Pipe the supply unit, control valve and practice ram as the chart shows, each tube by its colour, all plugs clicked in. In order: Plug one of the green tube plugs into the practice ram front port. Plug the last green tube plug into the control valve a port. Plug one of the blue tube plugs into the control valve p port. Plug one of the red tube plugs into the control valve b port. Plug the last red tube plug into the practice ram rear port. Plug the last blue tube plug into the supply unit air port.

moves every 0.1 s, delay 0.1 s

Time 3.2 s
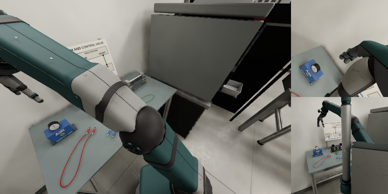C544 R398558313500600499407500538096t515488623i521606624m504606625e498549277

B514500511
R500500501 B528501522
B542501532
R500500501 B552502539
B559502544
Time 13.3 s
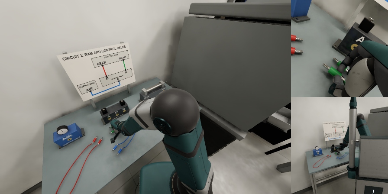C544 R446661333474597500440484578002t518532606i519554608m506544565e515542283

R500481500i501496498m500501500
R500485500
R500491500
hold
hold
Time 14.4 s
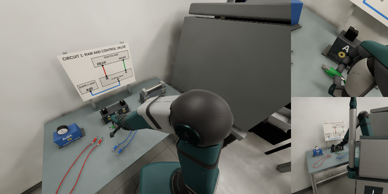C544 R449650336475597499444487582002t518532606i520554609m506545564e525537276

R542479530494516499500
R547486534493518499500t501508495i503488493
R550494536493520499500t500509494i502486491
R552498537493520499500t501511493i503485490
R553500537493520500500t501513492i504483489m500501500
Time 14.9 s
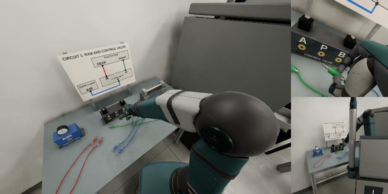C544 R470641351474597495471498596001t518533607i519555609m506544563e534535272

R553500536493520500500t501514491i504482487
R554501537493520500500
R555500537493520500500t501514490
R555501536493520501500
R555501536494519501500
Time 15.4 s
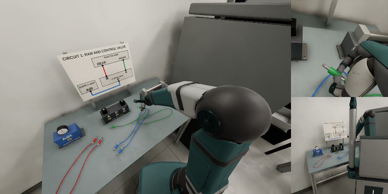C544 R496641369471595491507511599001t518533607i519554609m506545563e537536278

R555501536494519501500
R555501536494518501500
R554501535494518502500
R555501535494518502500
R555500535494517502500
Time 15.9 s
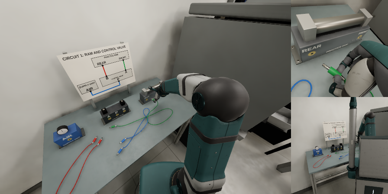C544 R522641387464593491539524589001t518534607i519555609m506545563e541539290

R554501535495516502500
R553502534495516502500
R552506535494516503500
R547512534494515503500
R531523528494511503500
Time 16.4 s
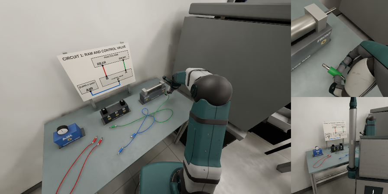C544 R548642406457590492562535570001t518534607i519555609m506545563e548548307

R514530520495507502500
R503528513497504502500
R499522508498503501500t501512492i504484489
R498514504t500511493i503485490m500500499
R498509502t500506495i502489493
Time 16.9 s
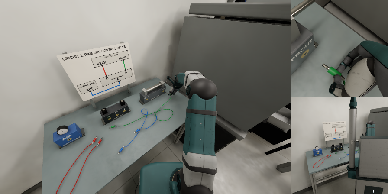C544 R556654415453587490569544558001t518534607i519555609m506545563e552560321

Rt500505496i502490494
hold
hold
hold
hold
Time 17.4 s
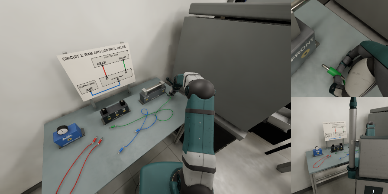C544 R555657416452587490569544558001t518534607i519555609m506545562e552561322

R498500502498501501500
R496500504495502501500
R495500506493503502500
R494499507493503502500
R493499508493503502500
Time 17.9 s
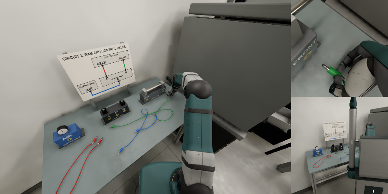C544 R554657417451586486570548553001t518534607i519555609m506545562e552565325

R493499508493502501500
R493499508494502501500i502489493m500500501
R493499507495502501500i502490494
R495500506
R496500505
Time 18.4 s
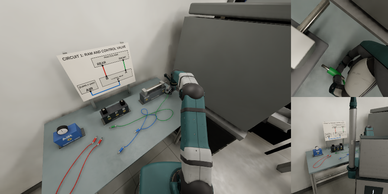C544 R550656421448583479571556544001t518534607i520555610m506545563e551573331

R497499504
R497500504
R497501504
R497500504
hold
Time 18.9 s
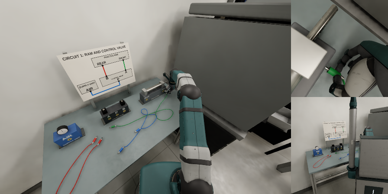C544 R549656424448582478571556543001t518534607i521555610m506545563e550576333

Rt501506495i500488492
Rt502508494i500486491
Rt502510493i501485489
Rt503512492i504483488
R499500501499501500500t503514491i504481487
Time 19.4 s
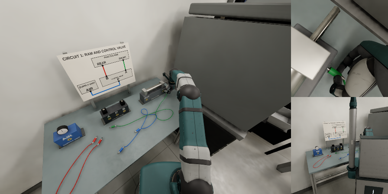C544 R548656424448582479571556543001t517534607i519555610m506545563e550577333

R498500503499502500500i504481486
R497500504498504501500i504482487
R496500504498505501500
R496500504498506501500
R496500505498505501500
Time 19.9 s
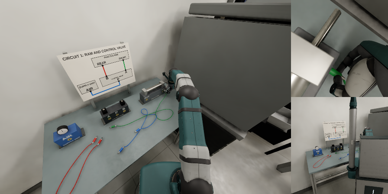C544 R547655425446582479572557538001t516534607i519555610m506545563e549579335

R496501506499503500500
R495501506
R495501507500501500500
R494501507
R495501507
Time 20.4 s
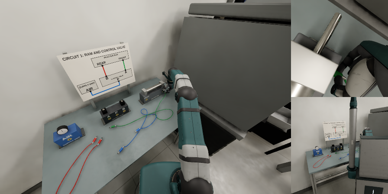C544 R546655427445581481574558534001t515534607i518555610m506545563e549582336

R494501508
R494501507
hold
hold
R498500502t504509496i503487492
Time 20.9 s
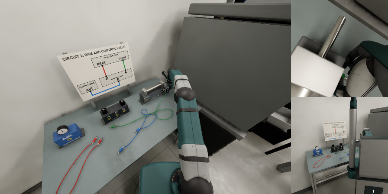C544 R545656428444581481574559533001t513534606i518555610m506545563e548584337

R501500499t501502499i501497499
R501500499t500498500i500501500
R501499499499501500500t500496500i500504500
R504496499t500493500i499508499m500500501
R509490497500501500500t501491500i498512497m500499505
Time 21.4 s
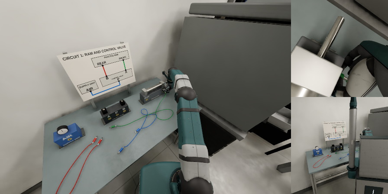C544 R546655427444581481574559532005t514532606i518558610m506545563e549583336

R516481491503501500500t503497500i499509498m500498507
R516475482505499499500i500503499m500498508
R503473469508494499500m500500506
R485476460510489498500t501501500m500500504
R466485458510486498500
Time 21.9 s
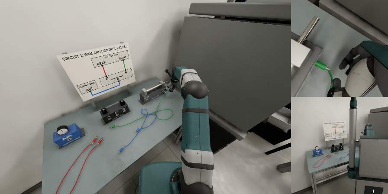C544 R550644418446583487573554541013t516527607i518567608m506543572e550567326

R455495462509484498500
R451500465508483498500m500500501
R449500466508482498500
R449499465509482498500
R448500466509482498500
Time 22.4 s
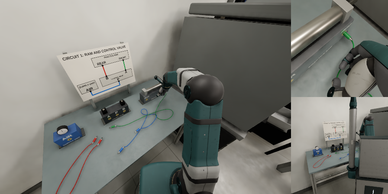C544 R526642398454588486558541570012t517528607i518566608m506543574e542547305

R447500466508481499500
R447500465509481499500
R447499465509481499500
R447499465509480499500
R446500465509480500500
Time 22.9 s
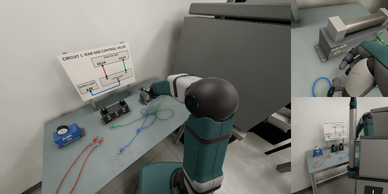C544 R500642380461591487530526592012t517528607i518566608m506543574e536539289

R446500465509480500500
R446499464510480501500
R446500463510480501500
R446501463509480501500
R447502463509480501500
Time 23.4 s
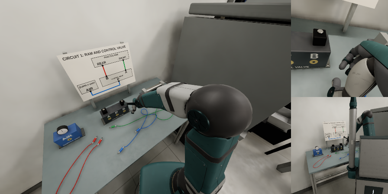C544 R474642362466594490493508599012t517528607i518566608m506543574e532537279

R448508462510480502500
R451515463510481503500
R461523470509485503500
R471528479507488502500
R479526487505492502500
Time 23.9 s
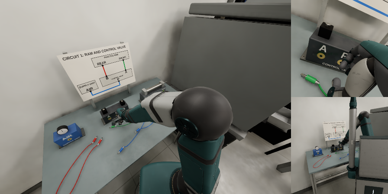C544 R451649345466594496462490592012t517528607i518566608m506543574e525538279

R484521493503495502500
R489514496502497501500
R493509498501498501500
hold
hold
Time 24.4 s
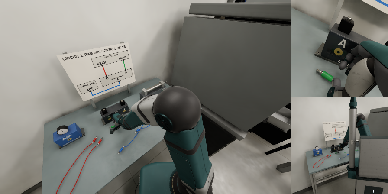C544 R445658342465594498455485588012t517528607i518566608m506543574e517542285

hold
R496502499501498499500
R493505499501497498500
R493508499501497498500
R495509499501497498500
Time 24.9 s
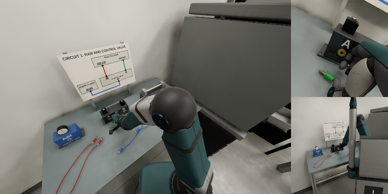C544 R443659342466594498453485587012t517528607i518566608m506543574e515543285

R497510499501498499500
R499510499
R500509500
R500506500t501502500i500499500
R500504500t501502499i500497499m500500499
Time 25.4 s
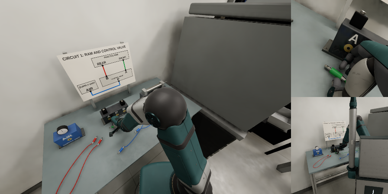C544 R442664342467595499450484585012t517528607i518566608m506543574e512545288

R500503500t501503500i500497500m499500500
Rt500502499i500498499m500500499
Rt500504498i501496498m500500497
hold
Rt500505498i501495498m500500497
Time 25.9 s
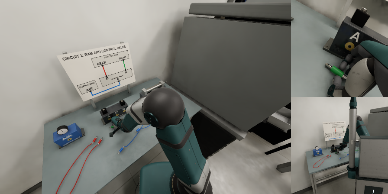C544 R442665342467595498450484585006t518532605i518562606m506543572e511546289

Rt500505499i500496499m500500497
Ri500496499m500500497
Rt500504499m500500497
Rt501504499i501495499m500500497
Rt501505498m500500497
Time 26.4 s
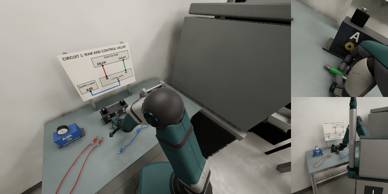C544 R442665342467595499450484585001t518535605i518559606m506543567e511546289

Rm500500497
Rt500506498i501494498
R500499500m500501498
R500496500
R500491500
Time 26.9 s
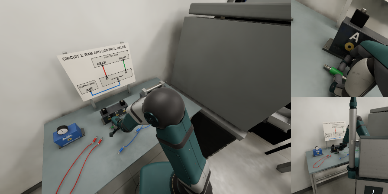C544 R442665342467595499450484585001t518535606i519559607m506544564e511546289

R500487500
R501483500
R500481500
R500482500t501507497i501493497m500501499
R500484500
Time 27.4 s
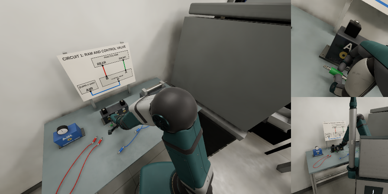C544 R442657342467594499451484585001t518535606i519559607m506544563e515543285

R500490500
hold
hold
hold
R500492500498502500500t501511494i501491495m500500501
R500484500495504501500t502514492i502488493
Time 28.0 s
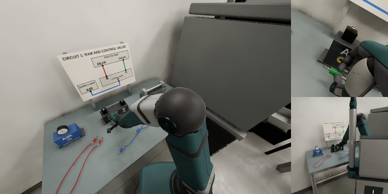C544 R442653342467595499450484585002t518535606i519558608m506545562e518541283

R501477500491508502500
R502474500488511503500t502516491i503486492
R503478499484515503500t502517490i503485491
R503486498481518503500t502518489
R503494497480520503500
